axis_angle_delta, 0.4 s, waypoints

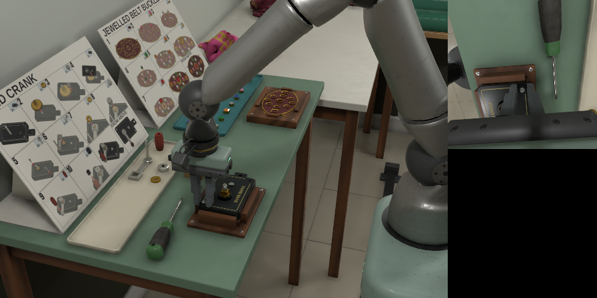R 474 127 57, 0 0 -100, 100 1 0, 16. Camera 129 976 729, 28 -81 -52, -95 -32 -1

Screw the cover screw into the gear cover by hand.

position: 0.0 -0.1 0.0; rotation: 0.01 0.00 1.00 54.5
